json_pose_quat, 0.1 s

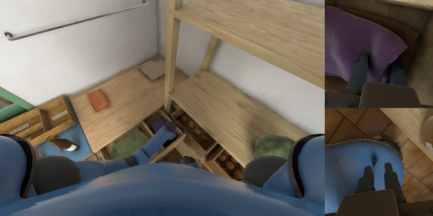R 209 -194 512, 10 0 -100, 0 -100 0, 21. L 383 -41 717, 7 5 -100, -79 -60 -9, 36. Base. Head 0 58. Camera 99 0 1592, 53 0 -85, 0 -100 0
{"right": {"position": [0.209, -0.194, 0.512], "rotation": [0.001, -0.999, 0.001, -0.050], "gripper": 0.021}, "left": {"position": [0.383, -0.041, 0.717], "rotation": [0.041, -0.894, 0.445, -0.021], "gripper": 0.036}, "base": [0.000, 0.000, 0.000], "head": [-0.001, 1.012]}

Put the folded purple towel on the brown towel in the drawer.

{"left": {"position": [0.378, -0.045, 0.719], "rotation": [0.039, -0.894, 0.445, -0.020], "gripper": 0.042}}
